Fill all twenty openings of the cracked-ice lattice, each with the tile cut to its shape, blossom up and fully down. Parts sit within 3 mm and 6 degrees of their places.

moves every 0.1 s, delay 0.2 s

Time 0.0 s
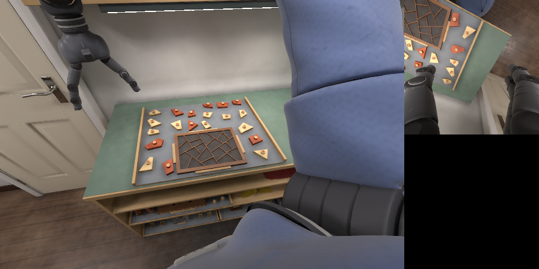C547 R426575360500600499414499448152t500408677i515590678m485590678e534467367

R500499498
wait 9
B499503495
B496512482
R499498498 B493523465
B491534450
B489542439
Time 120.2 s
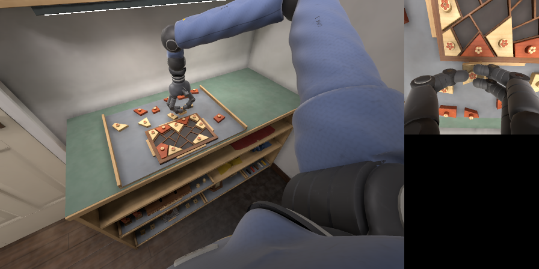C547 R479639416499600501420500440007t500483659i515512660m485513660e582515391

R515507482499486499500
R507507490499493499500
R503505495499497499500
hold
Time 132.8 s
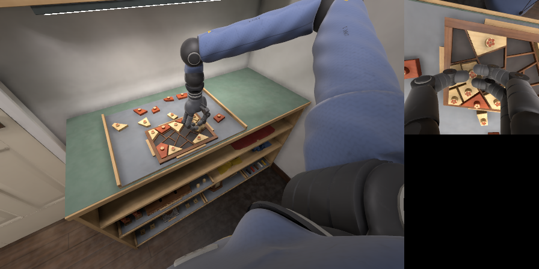C547 R496642393501600498419499441005t500484658i515512661m485510660e598522388

hold
hold
R500498499
hold
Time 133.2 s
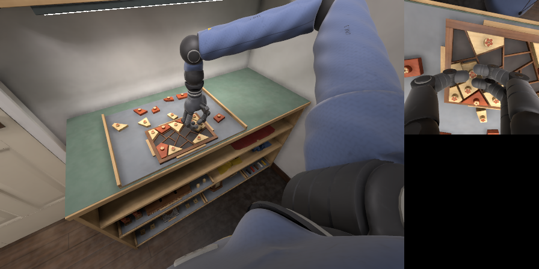C547 R496641393501600498419500441005t500484658i515512661m485511660e598522388

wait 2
R500502499501500501500e504501499
R500506499502500502500
R500508499
R500507499
R500505499
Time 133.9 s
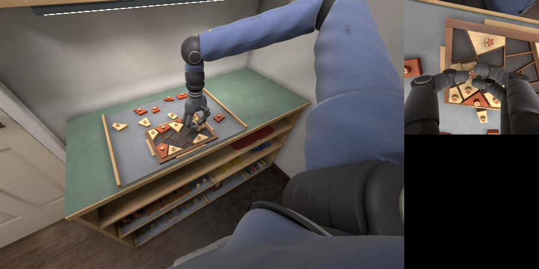C547 R496643393499600499419499441005t500484658i515512661m485511660e599523388

R500503499
R500502499
hold
hold
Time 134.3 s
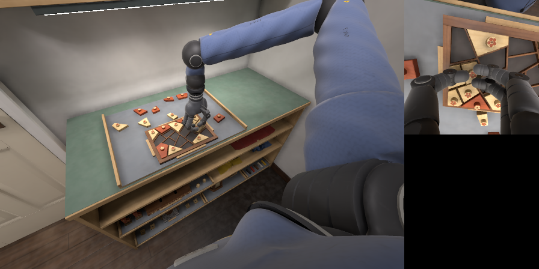C547 R496645393499600499419499441005t500484658i515512660m485511660e599524389

Ri500497499
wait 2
Rt500501500i500499499m500499500
R500500499t500497500i500504499m500506500
Rt500491502i500511500m500512501
Rt500489503i500513500m500514501
Rt500489503m500511501
Rt500491502
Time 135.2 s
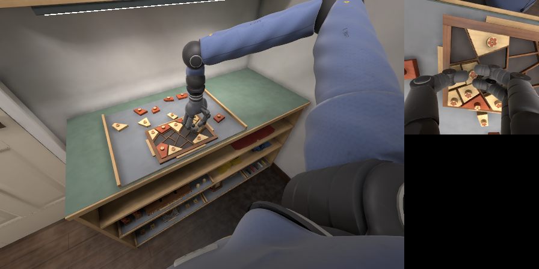C547 R496645393499600499419499441015t500480658i515517660m485517660e599524389

hold
R500498499t500494501
R500491499
R500484498t500497501
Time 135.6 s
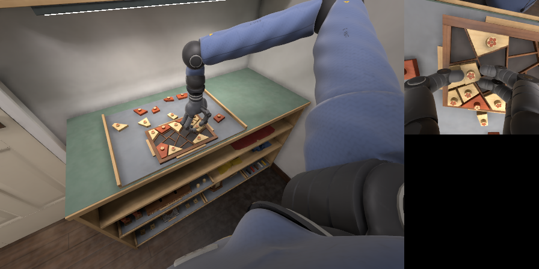C547 R496645393499600499419499441030t500473658i515525660m485525660e599524389

R499481498t500502500
R499483498501499499500t500504499
R499490498
hold
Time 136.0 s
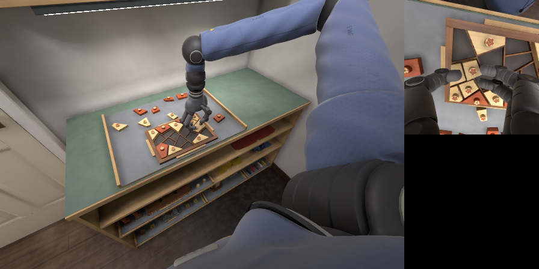C547 R496640393499600500419499441032t500470659i515525660m485525660e599521388

hold
hold
hold
hold
hold
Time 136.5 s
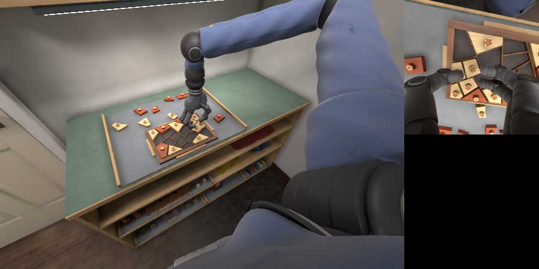C547 R496638393500600500420500440030t500473658i515525660m485525660e599521388

R499498499501496500500e499497499
R499499499501489499500
R499499498502478498500
R498500497503468497500
R498501497503460495500e488493503
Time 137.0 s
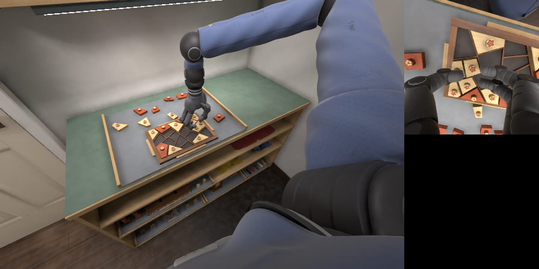C547 R496638393501600502431502428030t500473658i515525660m485525660e597519388

R498501498503455494500
R498501498503452493500e485490502
R499501497503451492500
R498500498502452491500
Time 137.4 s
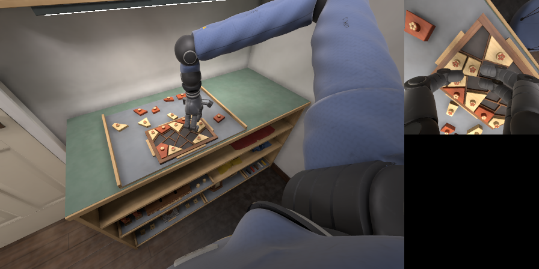C547 R496639393505600508487509401030t500473658i515525660m485525660e591516389

R498500497501453490500e483493503
R498501498501453490500
R498501498500456490500e484493502
R498500498500465491500
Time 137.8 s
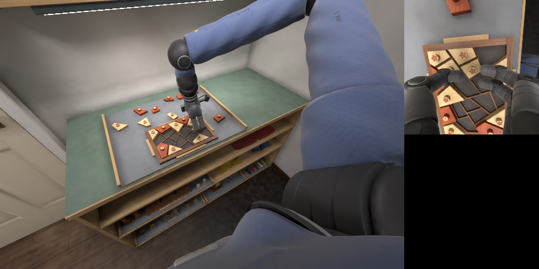C547 R495640393510598516554508416030t500473658i515525660m485525660e584512390

R498499498500474493500
R499500498500485496500
R500499498500493498500
R500499498500497499500
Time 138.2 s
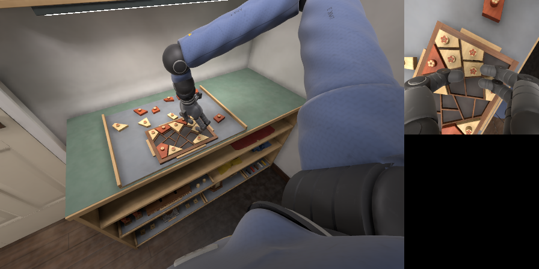C547 R495641393513597520583501444030t500473658i515525660m485525660e579510390

hold
hold
hold
hold
R500498499500499500500
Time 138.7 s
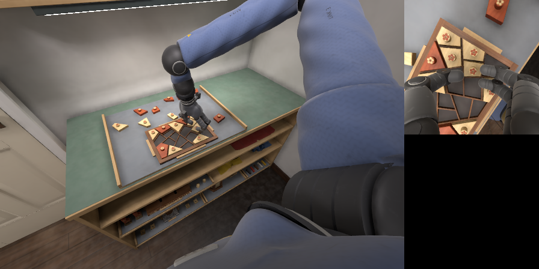C547 R495641392513597520584500446030t500473658i515525660m485525660e579510390

hold
hold
hold
R499497500497501500500
R500496501494501500500
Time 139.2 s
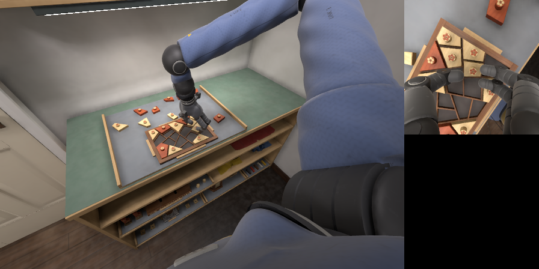C547 R495641392513597520585500447030t500473658i515525660m485525660e579510390

R500496501494500501500e510502498
R500498500496500501500
R500498499
hold
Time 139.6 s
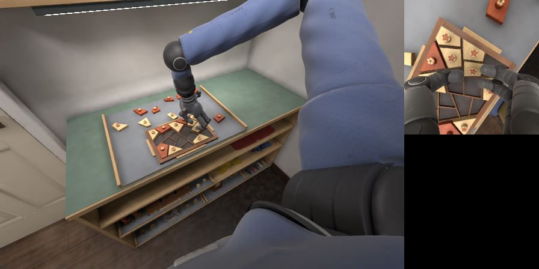C547 R495640393512598513585497447030t500473658i515525660m485525660e581510389

hold
hold
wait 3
R501505499t500504500i500495500m500495500
R502511500
